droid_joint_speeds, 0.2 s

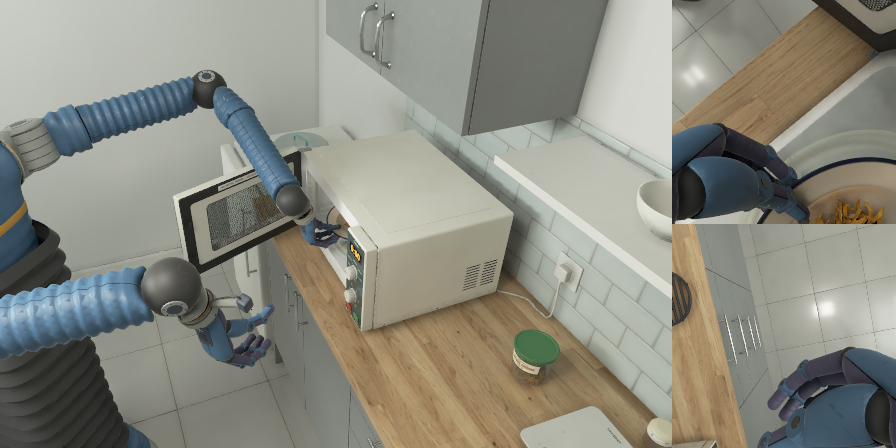R joints 106 33 -97 71 -65 71 -43, 927 -104 1314, 25 86 -44, 1 -46 -89, 46, tips 15 11 144, 23 72 143, 5 72 142, -10 73 138. L joints 105 55 -122 94 65 -76 -84, 794 575 1043, 53 76 -37, 30 23 92, 0, tips 14 -40 144, 23 -53 143, 4 -51 142, -10 -50 138. Torso joints 479. Camera 1308 -730 2054, -30 76 -58, 93 37 1

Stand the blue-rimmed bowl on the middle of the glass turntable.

[0.00, 0.00, 0.00, 0.00, 0.00, 0.00, 0.00, 0.60, 0.000, 0.000, 0.000, 0.000, 0.000, 0.000, 0.000, 0.000, 0.000, 0.000, 0.000, 0.000, -0.08, -0.04, 0.06, -0.31, 0.16, 0.14, -0.27, 1.00, 0.000, 0.000, 0.000, 0.000, 0.000, 0.000, 0.000, 0.000, 0.000, 0.000, 0.000, 0.000, 0.000]
